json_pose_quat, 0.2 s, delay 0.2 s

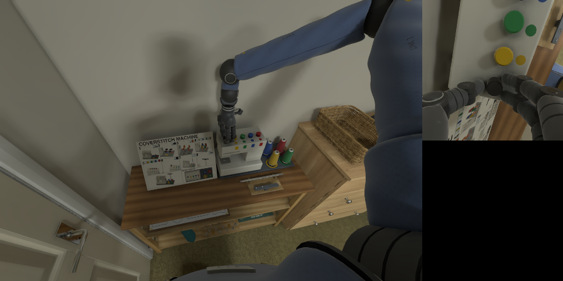R 725 -233 274, 0 0 -100, -99 -17 0, 26, tips 0 -25 177, 15 24 178, -15 24 178. Base. Camera 137 -24 876, 68 -15 -71, -22 -98 0
{"arm": {"position": [0.725, -0.233, 0.274], "rotation": [0.001, -0.765, 0.644, 0.001], "gripper": 0.026, "thumb": [0.000, -0.025, 0.177], "index": [0.015, 0.024, 0.178], "middle": [-0.015, 0.024, 0.178]}, "base": [0.000, 0.000, 0.000]}

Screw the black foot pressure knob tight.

{"arm": {"position": [0.724, -0.232, 0.274], "rotation": [-0.001, -0.861, 0.509, -0.001], "middle": [-0.015, 0.023, 0.178]}}
